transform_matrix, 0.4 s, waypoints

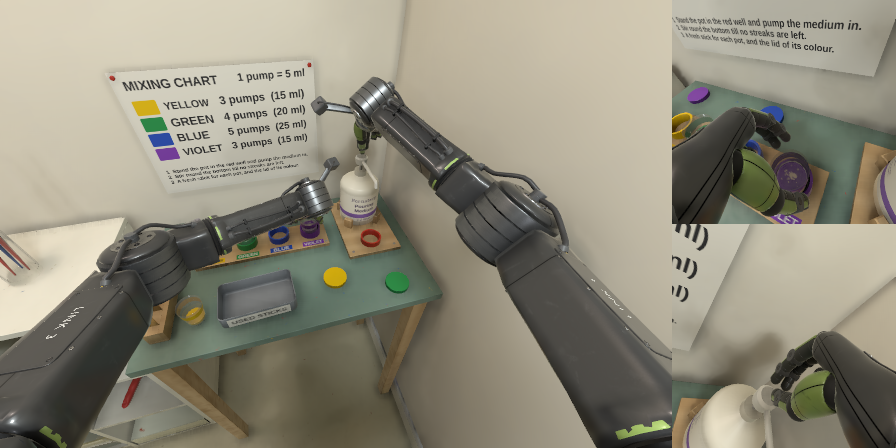R 757 -68 242, 25 -2 -97, 96 -15 25, 3, tips 15 38 124, 23 56 126, 6 55 125, -10 41 66, -22 39 60. L 678 82 76, 40 -24 -89, -50 -86 1, 64, tips 15 -5 125, 24 -84 126, 6 -84 126, -10 -42 58, -22 -41 53. Base. Head 0 43. Camera 109 0 577, 73 0 -68, 0 -100 0
right matrix: 0.147 0.957 0.251 0.757 0.989 -0.146 -0.021 -0.068 0.017 0.251 -0.968 0.242; gripper: 0.003; thumb: 0.015 0.038 0.124; index: 0.023 0.056 0.126; middle: 0.006 0.055 0.125; ring: -0.010 0.041 0.066; little: -0.022 0.039 0.060
left matrix: 0.767 -0.505 0.396 0.678 -0.445 -0.863 -0.238 0.082 0.462 0.007 -0.887 0.076; gripper: 0.064; thumb: 0.015 -0.005 0.125; index: 0.024 -0.084 0.126; middle: 0.006 -0.084 0.126; ring: -0.010 -0.042 0.058; little: -0.022 -0.041 0.053
base: 0.000 0.000 0.000
head: 0.001 0.750

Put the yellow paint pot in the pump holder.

right matrix: 0.147 0.957 0.251 0.757 0.989 -0.147 -0.020 -0.068 0.018 0.251 -0.968 0.242; index: 0.024 0.056 0.125; middle: 0.006 0.056 0.125; ring: -0.010 0.040 0.066; little: -0.021 0.039 0.059
left matrix: 0.784 -0.463 0.413 0.648 -0.409 -0.886 -0.218 0.107 0.467 0.002 -0.884 0.111; gripper: 0.080; thumb: 0.015 0.001 0.125; index: 0.024 -0.094 0.125; middle: 0.006 -0.094 0.125; ring: -0.010 -0.040 0.064; little: -0.021 -0.040 0.057
